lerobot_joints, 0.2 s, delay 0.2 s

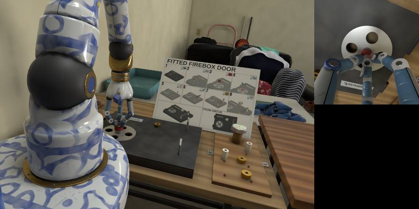R joints -6 21 0 133 0 26 -72, 390 35 70, 0 0 -100, 20 98 0, 15, tips 0 -15 146, 15 8 146, -12 9 147. Torso joints 569. Camera -272 -256 414, 91 22 -35, 27 -96 9
{"j1.pos": -6.4, "j2.pos": 21.4, "j3.pos": -0.3, "j4.pos": 132.7, "j5.pos": -0.1, "j6.pos": 25.6, "j7.pos": -72.3, "grip.pos": 11, "thumb_x.pos": 0.0, "thumb_y.pos": -15.5, "thumb_z.pos": 146.5, "index_x.pos": 15.0, "index_y.pos": 8.2, "index_z.pos": 146.3, "middle_x.pos": -11.6, "middle_y.pos": 8.7, "middle_z.pos": 146.5, "t1.pos": 568.8}

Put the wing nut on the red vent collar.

{"j1.pos": -15.8, "j2.pos": 21.6, "j3.pos": -10.7, "j4.pos": 133.2, "j5.pos": 9.0, "j6.pos": 25.4, "j7.pos": -36.7, "grip.pos": 0, "thumb_x.pos": 0.0, "thumb_y.pos": -2.4, "thumb_z.pos": 139.8, "index_x.pos": -1.2, "index_y.pos": -2.4, "index_z.pos": 136.4, "middle_x.pos": 3.8, "middle_y.pos": -1.9, "middle_z.pos": 136.7, "t1.pos": 568.8}
